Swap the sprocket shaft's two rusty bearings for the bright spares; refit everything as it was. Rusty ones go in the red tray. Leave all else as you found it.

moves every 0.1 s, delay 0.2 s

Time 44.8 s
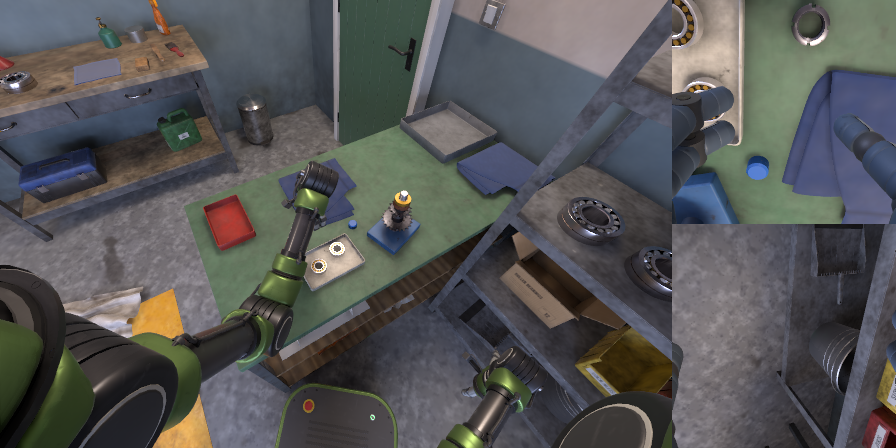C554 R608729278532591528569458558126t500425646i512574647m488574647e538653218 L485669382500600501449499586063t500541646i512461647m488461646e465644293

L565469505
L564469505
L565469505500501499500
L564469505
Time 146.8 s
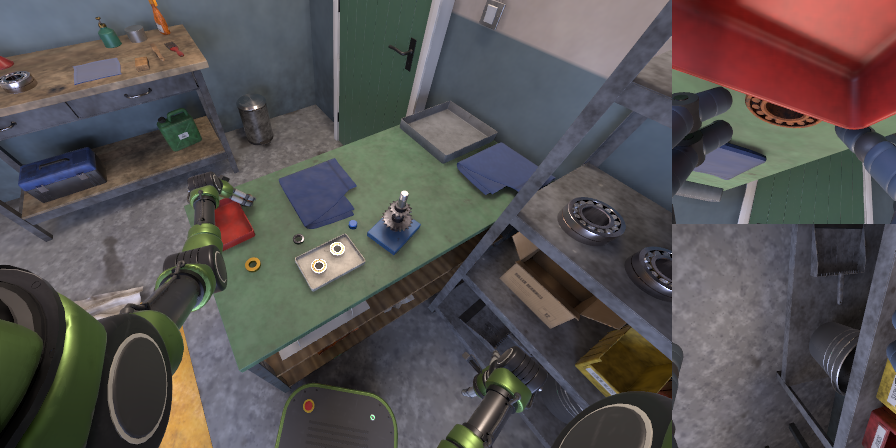C554 R608729278532591528569458558126t500425646i512574647m488574647e538653217 L412693425543582538424511564064t500542645i512460646m488460646e427631311

hold
hold
hold
L500498499
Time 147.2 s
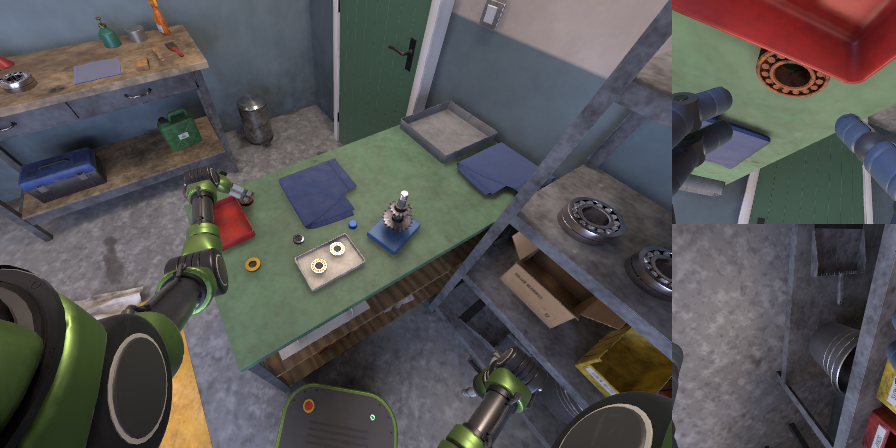C554 R608729278532591528569458558126t500425646i512574647m488574647e538653218 L412690425543582537424511564064t500542645i512460646m488460646e428631310

hold
L500502498
L500510498
L500517498
L500520499
L500520499
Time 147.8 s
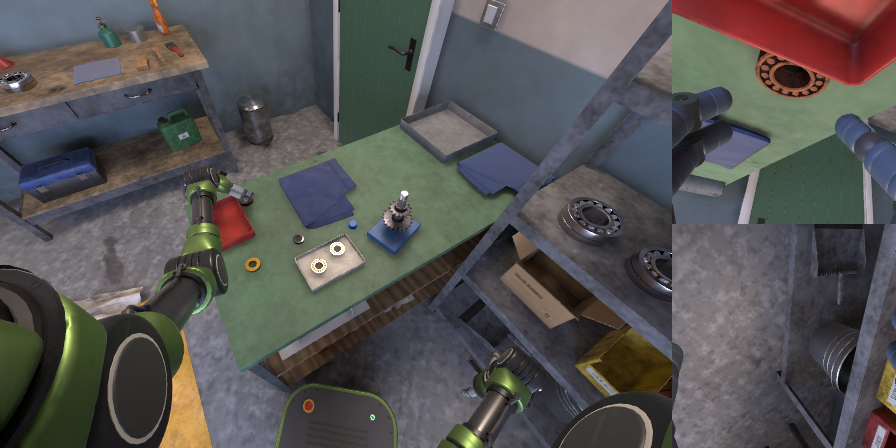C554 R608729278532591528569458558126t500425646i512574647m488574647e538653218 L412691425543582537424511564064t500542645i512460646m488460646e427631311

L501516499
L501511498
hold
hold
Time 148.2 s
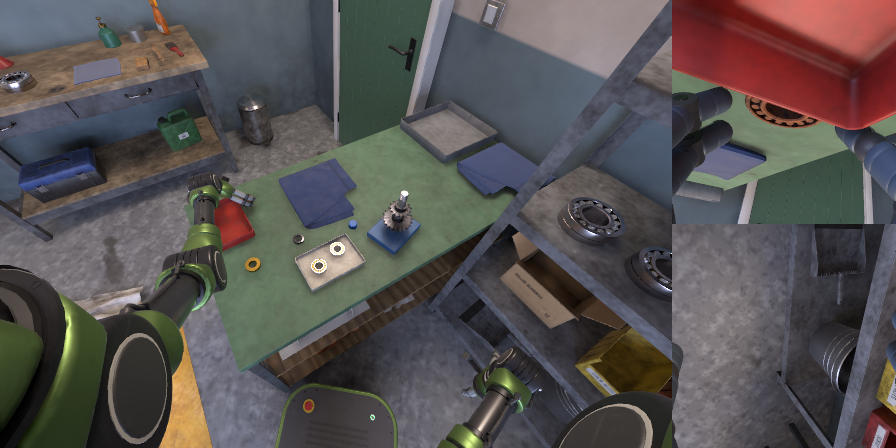C554 R608729278532591528569458558126t500425646i512574647m488574647e538653217 L412698424543582537424511564064t500542645i512460646m488460646e427630312

L500500499
hold
hold
hold
L501489499
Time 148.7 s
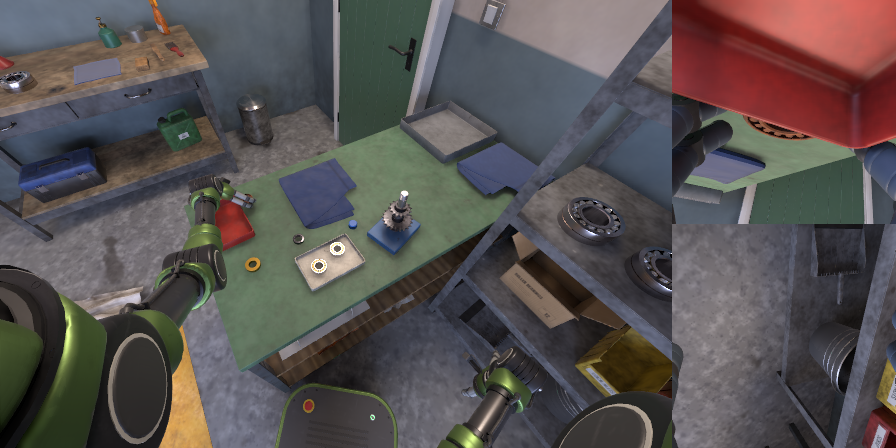C554 R608729278532591528569458558126t500425646i512574647m488574647e538653218 L412699425543582538424511564064t500541645i512460646m488460646e427630312

L501480499
L501472499
L501472499
L500479499
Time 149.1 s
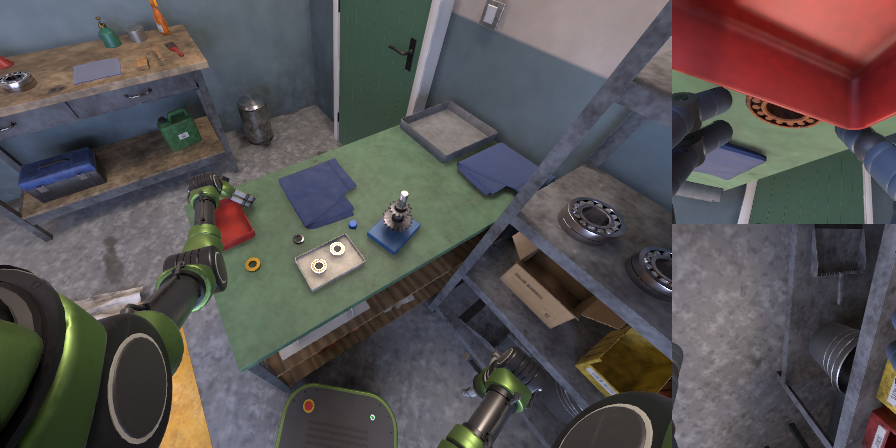C554 R608729278532591528569458558126t500425646i512574647m488574647e538653217 L412693424543582538424511564064t500542645i512460646m488460646e427631311

hold
L500496499500500499500
hold
hold
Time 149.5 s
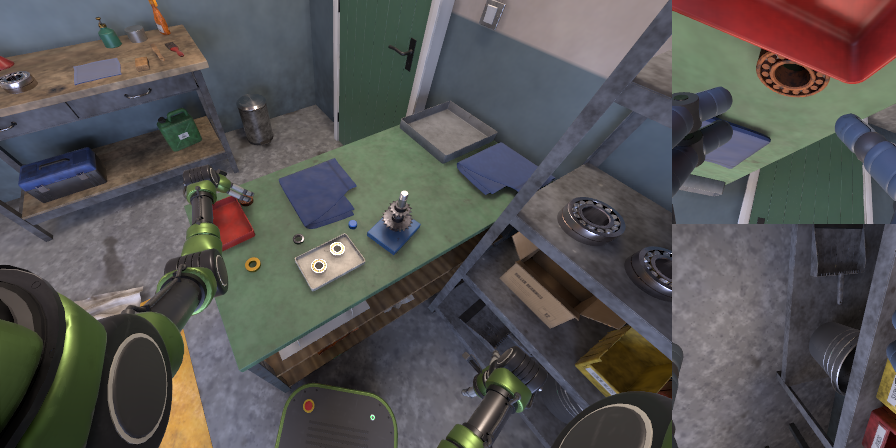C554 R608729278532591528569458558126t500425646i512574647m488574647e538653218 L412689425543582537424511564064t500542645i512460646m488460646e428632310

hold
L501506499
L501513499
L501519499
L500521499
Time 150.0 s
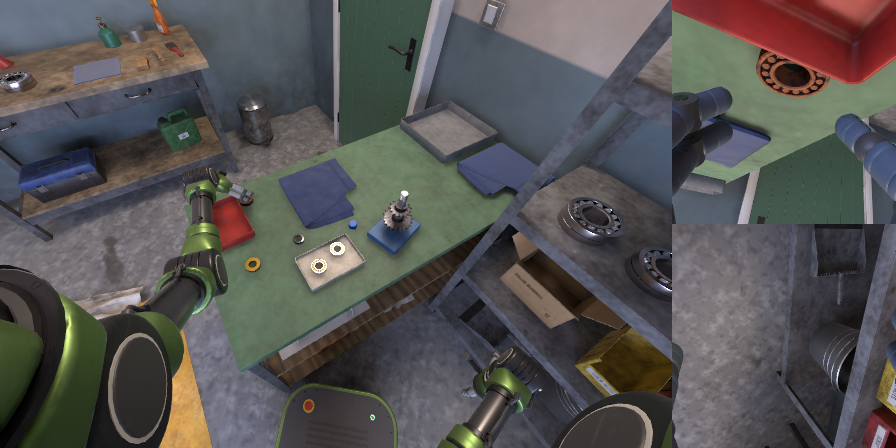C554 R608729278532591528569458558126t500425646i512574647m488574647e538653218 L412691425544582537424511564064t500542645i512460646m488460646e427631311

L500518498
L500514498
L500508498
hold
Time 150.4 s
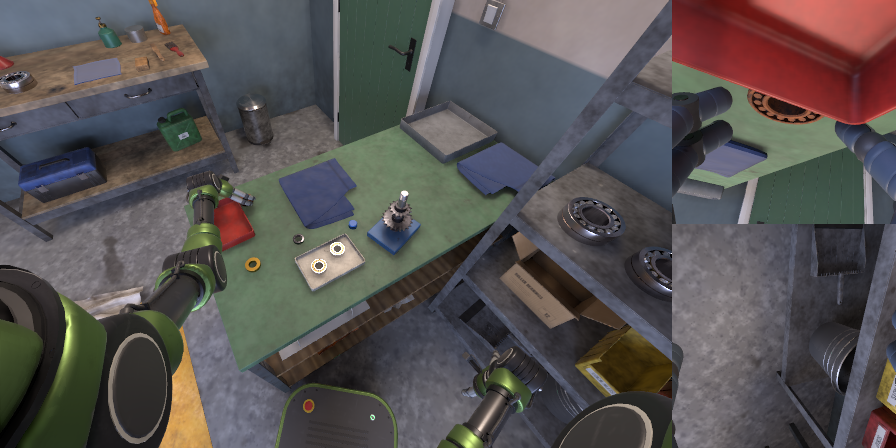C554 R608729278532591528569458558126t500425646i512574647m488574647e538653217 L412697424544582537424511564064t500542645i512460646m488460646e427630312

hold
hold
L501490499
L501480499
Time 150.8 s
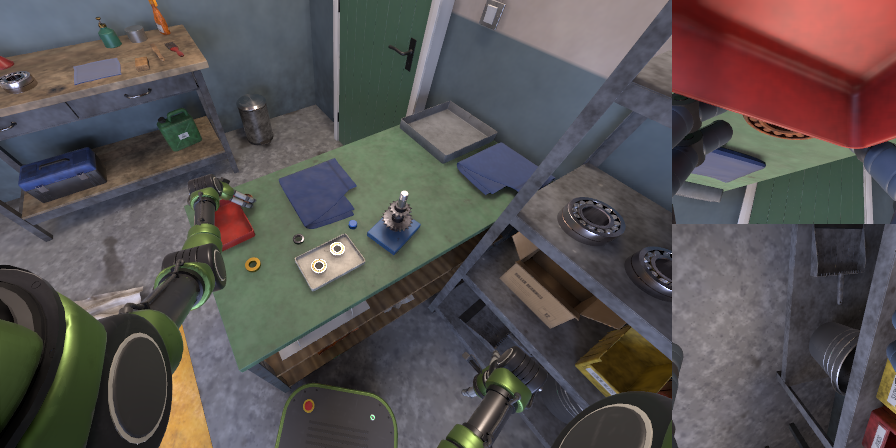C554 R608729278532591528569458558126t500425646i512574647m488574647e538653218 L412699424544582538424511564064t500542645i512460646m488460646e427629312

L501472499
L501472499
L501480499
hold
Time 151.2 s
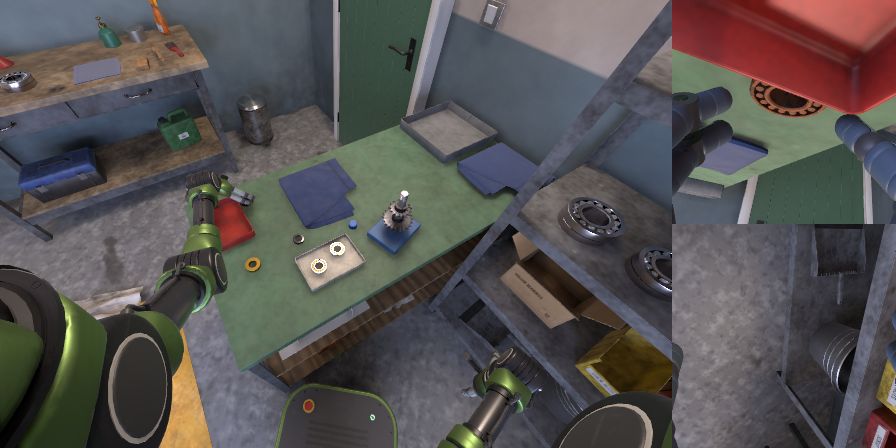C554 R608729278532591528569458558126t500425646i512574647m488574647e538653218 L412691424543582538424511564064t500542645i512460646m488460646e427631311

hold
L500498499
hold
hold
hold
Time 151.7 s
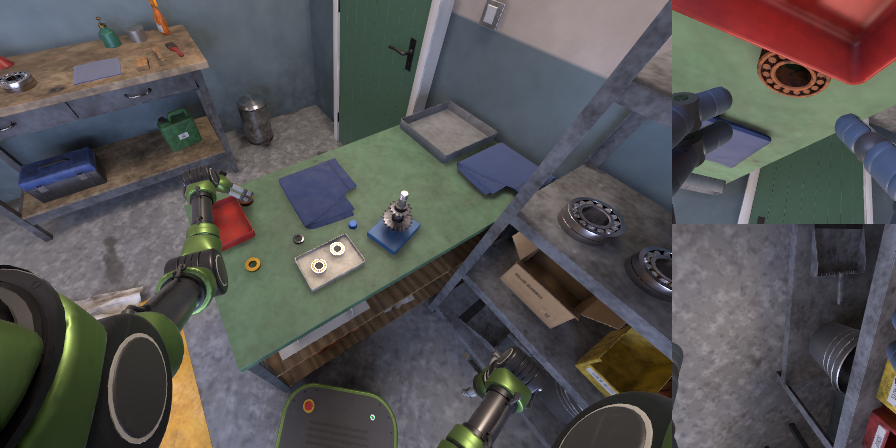C554 R608729278532591528569458558126t500425646i512574647m488574647e538653218 L412690424544582537424511564064t500542645i512460646m488460646e427631310

L501506499
L501513499
L501519499
L500521499
L500518499501500501500
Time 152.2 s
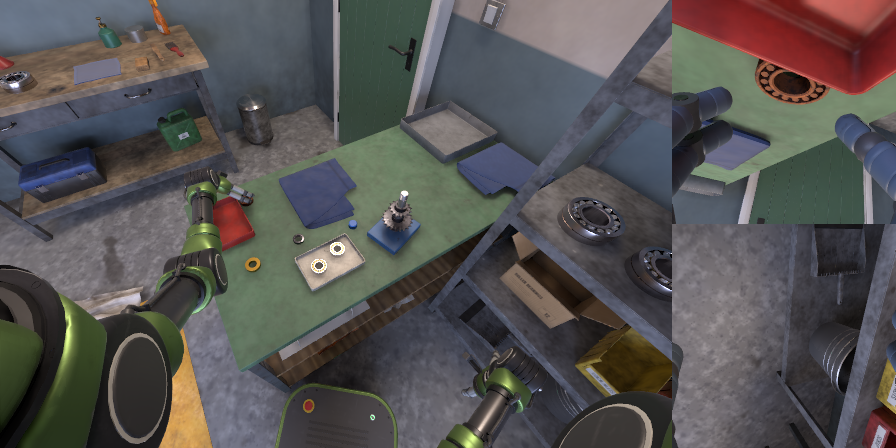C554 R608729278532591528569458558126t500425646i512574647m488574647e538653218 L412693424544582537424511564064t500542645i512460646m488460646e427631311

L500514498
L501508498
hold
hold
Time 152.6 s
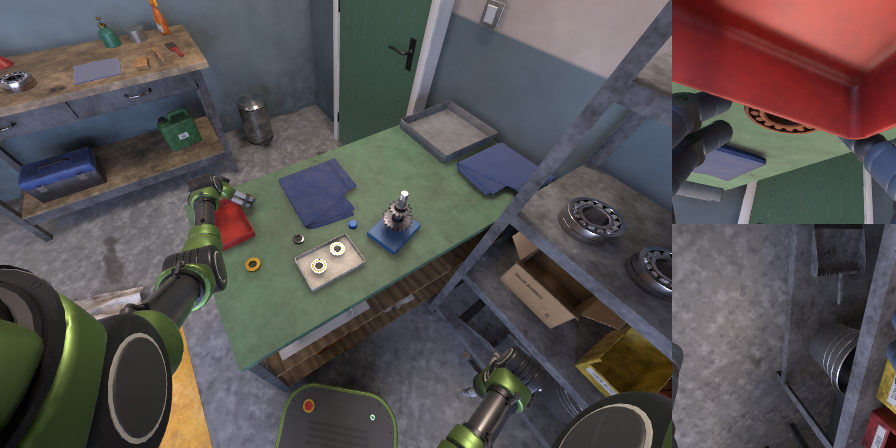C554 R608729278532591528569458558126t500425646i512574647m488574647e538653218 L412698424543582538424510564064t500542645i512460646m488460646e427630312

hold
L500499499
hold
L500494499
L500484499
L500476499
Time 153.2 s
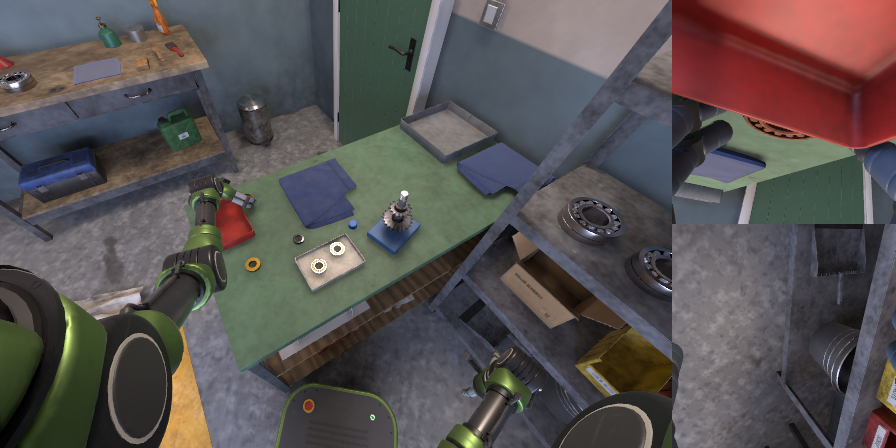C554 R608729278532591528569458558126t500425646i512574647m488574647e538653218 L412699424543582538424510564064t500542645i512460646m488460646e427630312

L500472499
L501476499
hold
L501493499
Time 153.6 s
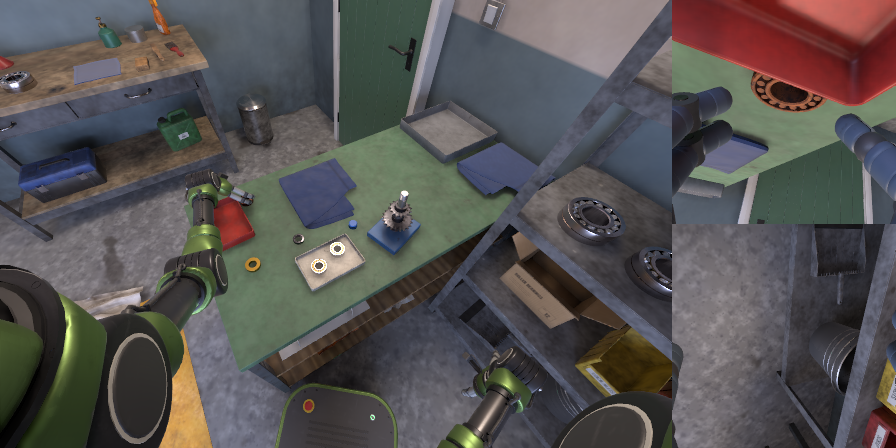C554 R608729278532591528569458558126t500425646i512574647m488574647e538653218 L412691425543582538424510564064t500542645i512460646m488460646e428632310

hold
hold
L501506499
L501513499
L501519499
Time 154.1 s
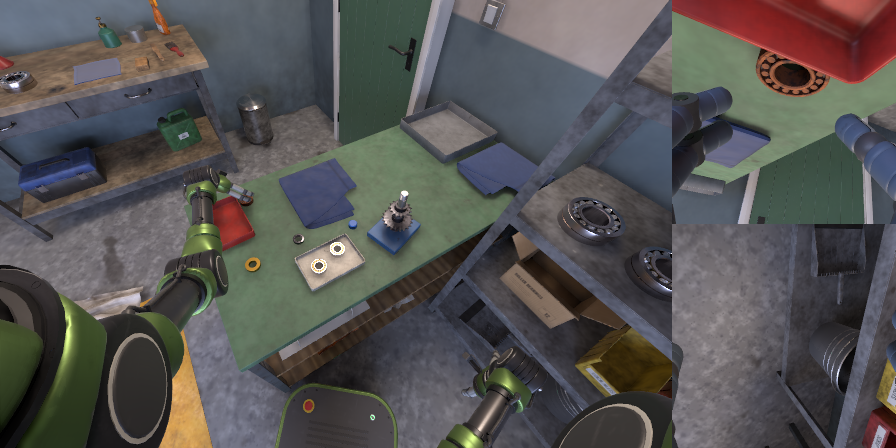C554 R608729278532591528569458558126t500425646i512574647m488574647e538653218 L412690425543582538424510564064t500542645i512460646m488460646e428632310

L501520499
L500518499
L500514499
L500508499
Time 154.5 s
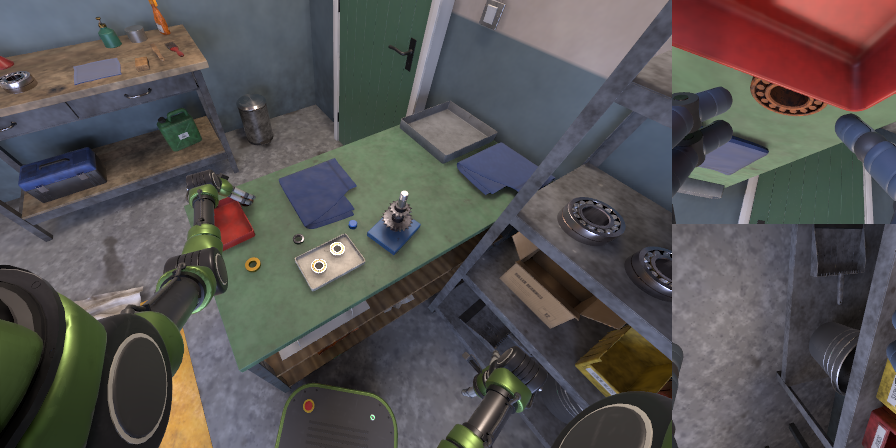C554 R608729278532591528569458558126t500425646i512574647m488574647e538653218 L412697425543582538424510564064t500542645i512460646m488460646e427630311

hold
hold
hold
L501489499
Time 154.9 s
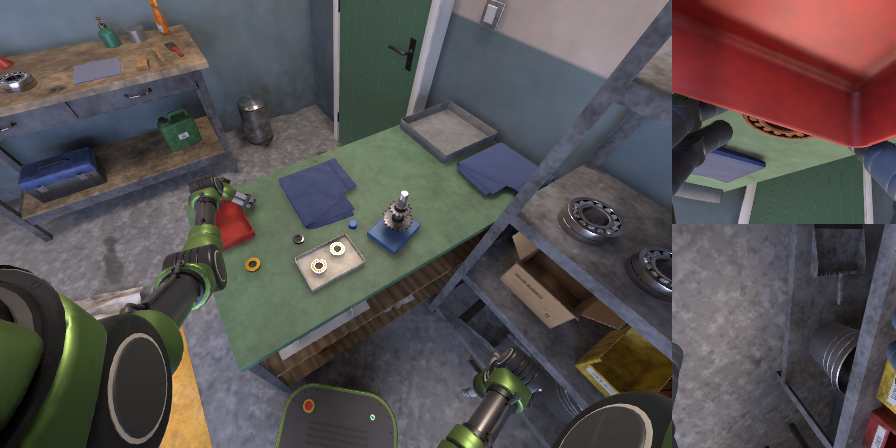C554 R608729278532591528569458558126t500425646i512574647m488574647e538653218 L412699425543582538424510564064t500542645i512460646m488460646e427630312

L501480499
L501473499
L501473498
L500480499
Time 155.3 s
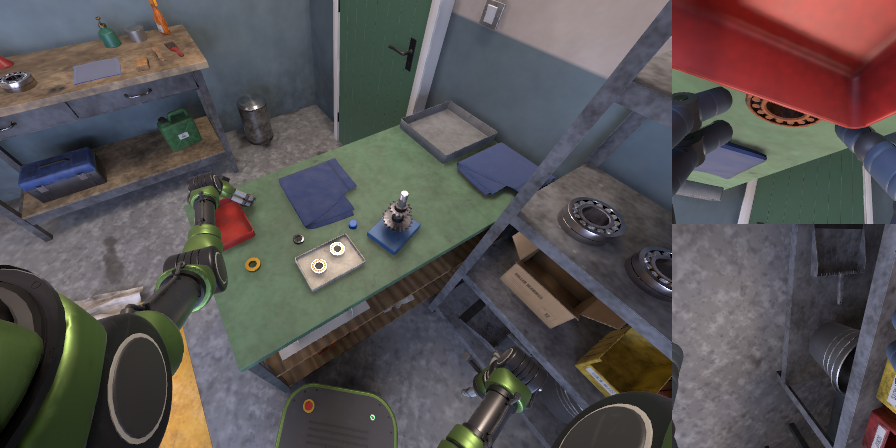C554 R608729278532591528569458558126t500425646i512574647m488574647e538653217 L412693425543582538424510564064t500542645i512460646m488460646e428631311

L500488499
hold
L500498499500500499500
hold
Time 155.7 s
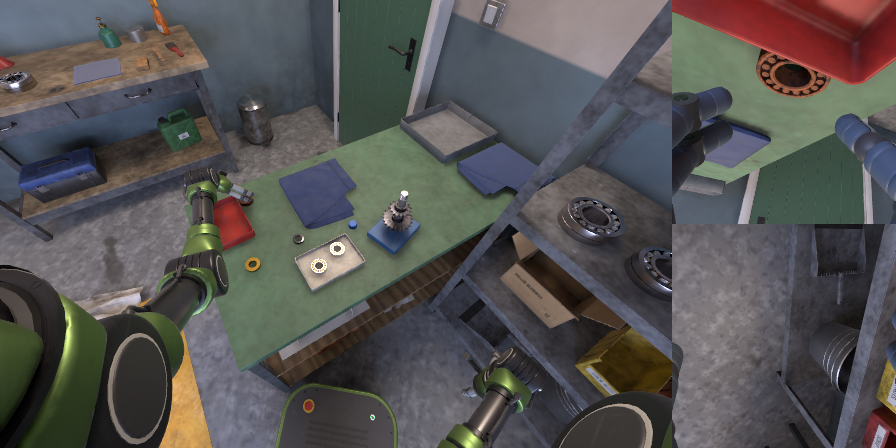C554 R608729278532591528569458558126t500425646i512574647m488574647e538653218 L412690425543582538424510564064t500542645i512460646m488460646e428632310

hold
hold
L500505499
L500513498
L500519498
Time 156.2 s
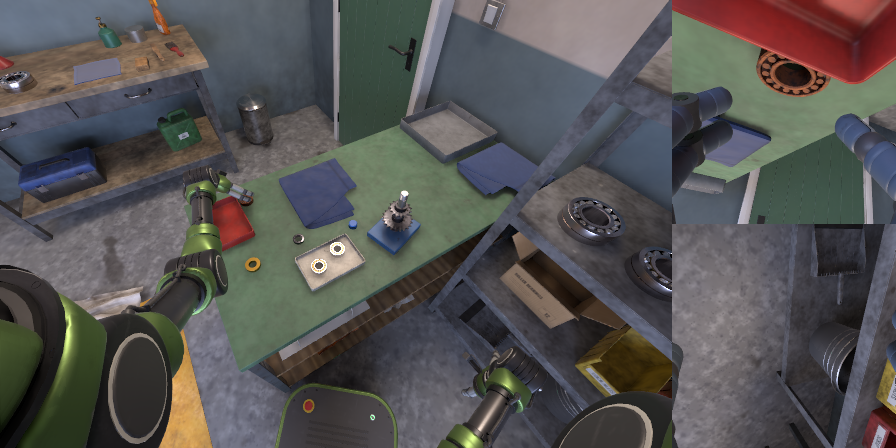C554 R608729278532591528569458558126t500425646i512574647m488574647e538653218 L412690425544582538424511564064t500542645i512460646m488460646e427632310

L500521498
L500518499
L500514499
hold
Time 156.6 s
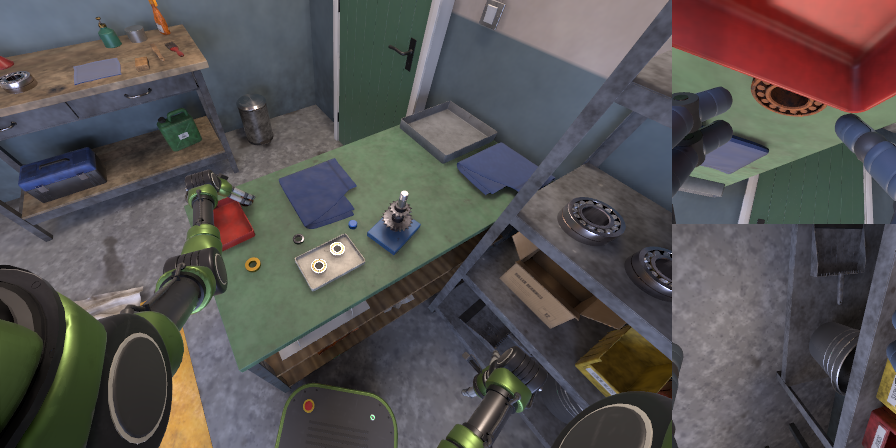C554 R608729278532591528569458558126t500425646i512574647m488574647e538653218 L412697424544582538424511564064t500542645i512460646m488460646e427630311

L501503498
hold
hold
hold
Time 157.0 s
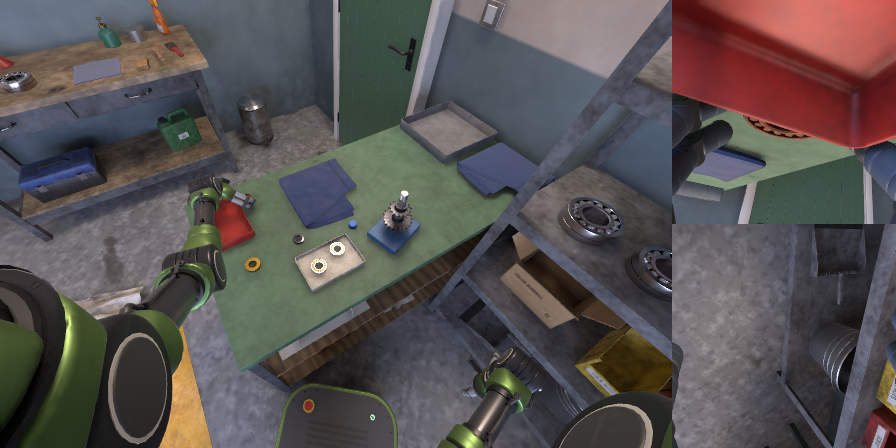C554 R608729278532591528569458558126t500425646i512574647m488574647e538653218 L412699424544582538424511564064t500542645i512460646m488460646e427630312

L500490499
L500480499
L500473499
L501473499
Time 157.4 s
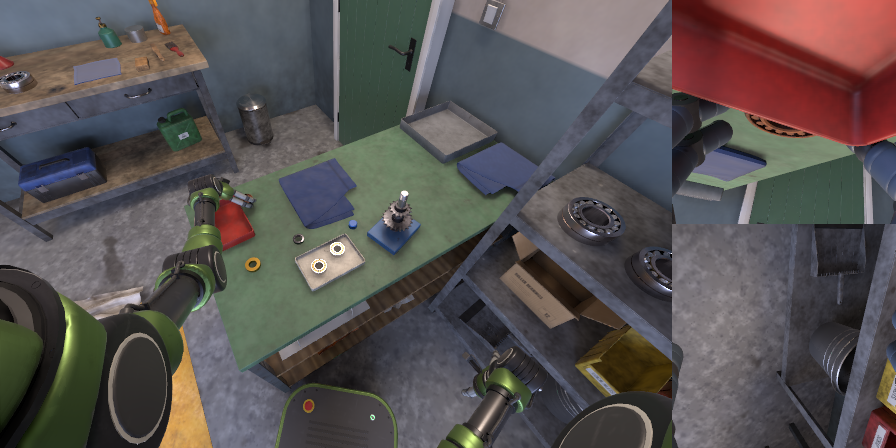C554 R608729278532591528569458558126t500425646i512574647m488574647e538653217 L412696424544582538424511564064t500542645i512460646m488460646e427631311

L501480499
hold
hold
hold
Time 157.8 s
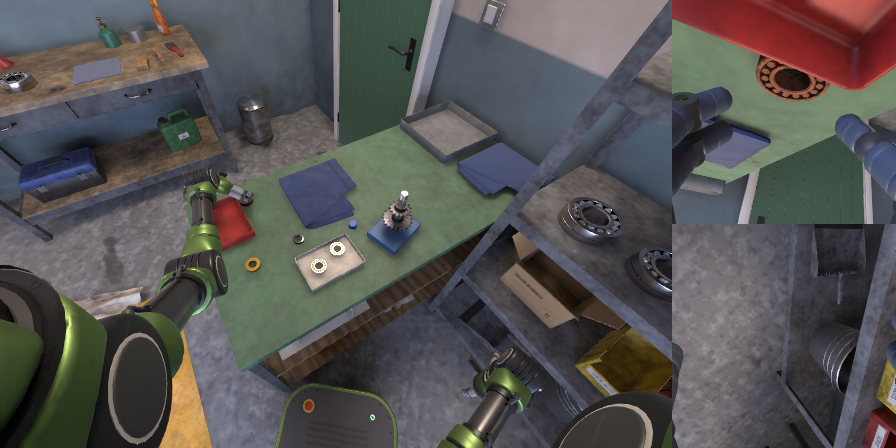C554 R608729278532591528569458558126t500425646i512574647m488574647e538653218 L412690424543582538424511564064t500542645i512460646m488460646e427632310

L500498499
hold
L500502499
L501510499500500501500
L501517499
L501520500
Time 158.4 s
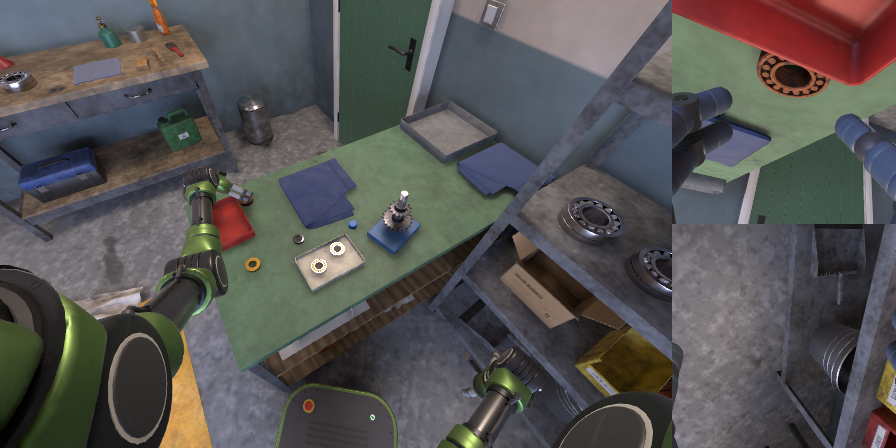C554 R608729278532591528569458558126t500425646i512574647m488574647e538653218 L412691424544582538424511564064t500542645i512460646m488460646e427632310

L500519499
L500515499
L500510498
hold
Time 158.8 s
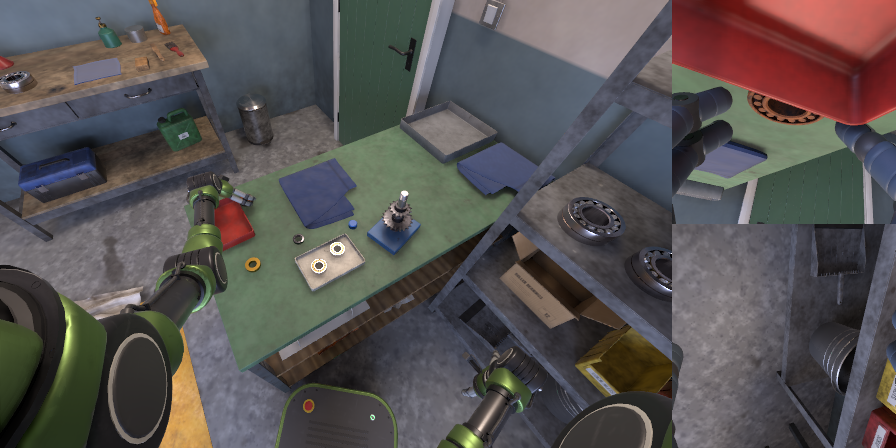C554 R608729278532591528569458558126t500425646i512574647m488574647e538653217 L412698424543582538424511564064t500542645i512460646m488460646e427630311

L501502499
hold
hold
hold
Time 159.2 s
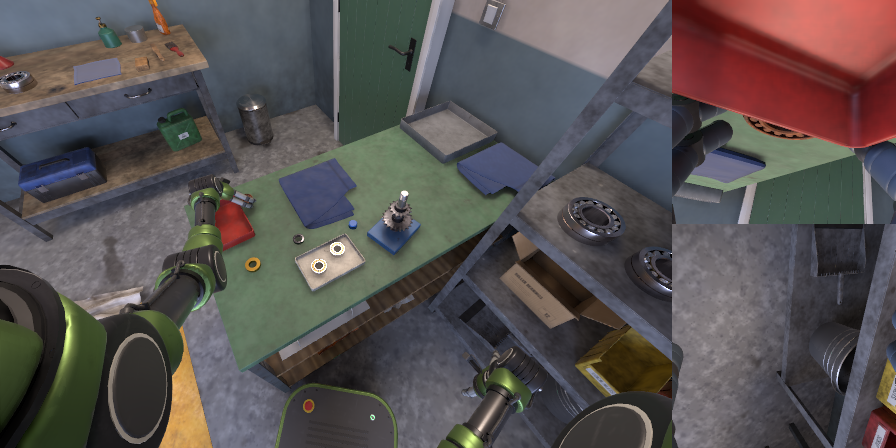C554 R608729278532591528569458558126t500425646i512574647m488574647e538653218 L412699424543582538424510564064t500542645i512460646m488460646e427630312

L500489499
L500480499
L500473499
L501473498
L501480499
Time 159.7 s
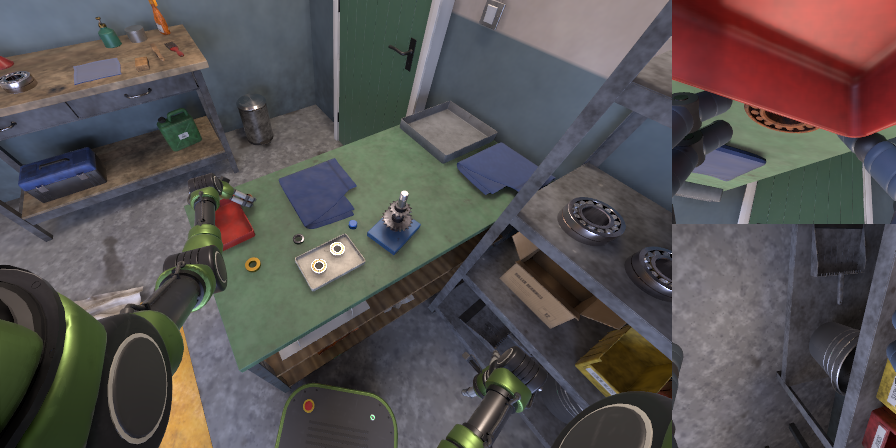C554 R608729278532591528569458558126t500425646i512574647m488574647e538653217 L412695424543582538424510564064t500542645i512460646m488460646e427631311

L501488499
hold
L500498499
hold
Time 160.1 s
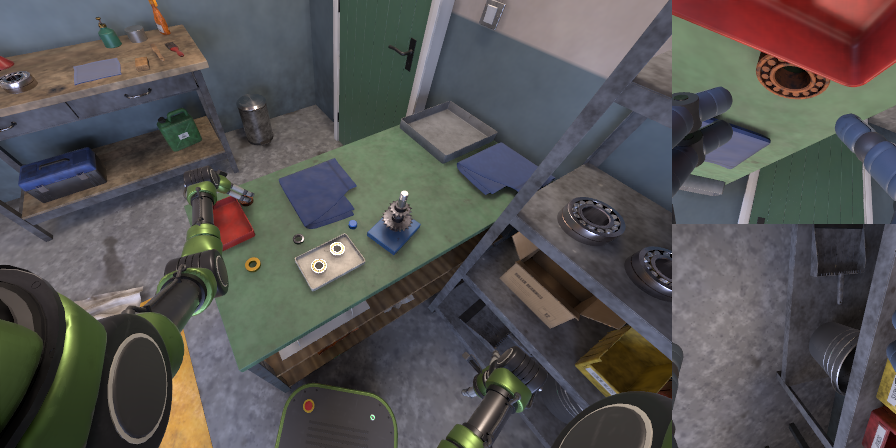C554 R608729278532591528569458558126t500425646i512574647m488574647e538653218 L412690424543582538424510564064t500542645i512460646m488460646e428632310

hold
hold
L500506499
L500513499
L500519499
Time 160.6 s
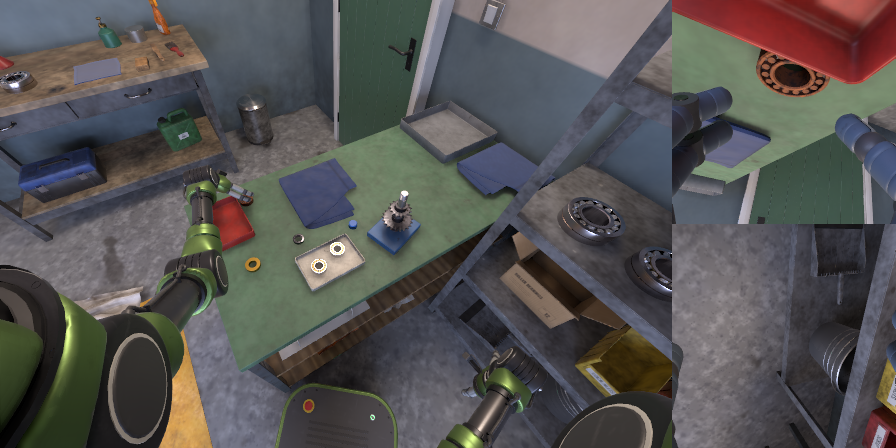C554 R608729278532591528569458558126t500425646i512574647m488574647e538653218 L412690424543582538424510564064t500542645i512460646m488460646e428632310

L500520499
L500518499
L501514499
L501508498
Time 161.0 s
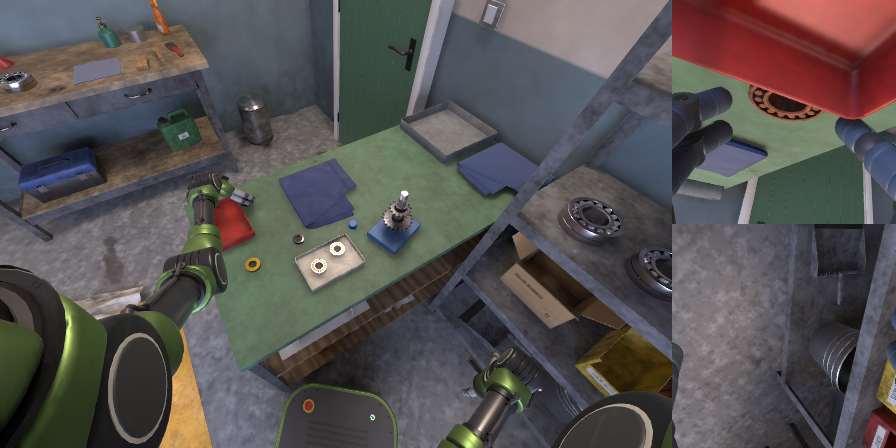C554 R608729278532591528569458558126t500425646i512574647m488574647e538653218 L412697424543582538424511564064t500542645i512460646m488460646e427630311

hold
hold
hold
L500489499
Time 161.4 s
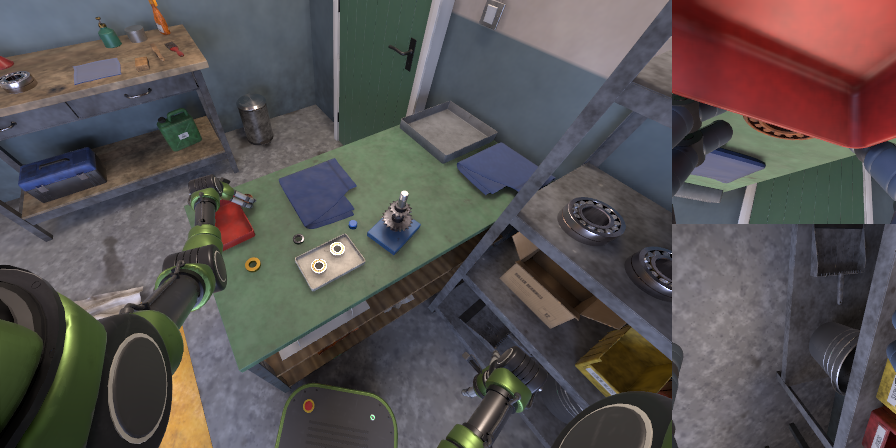C554 R608729278532591528569458558126t500425646i512574647m488574647e538653218 L412699424543582538424510564064t500542645i512460646m488460646e427630312

L500480499
L500473499
L501473499
L501480499
hold
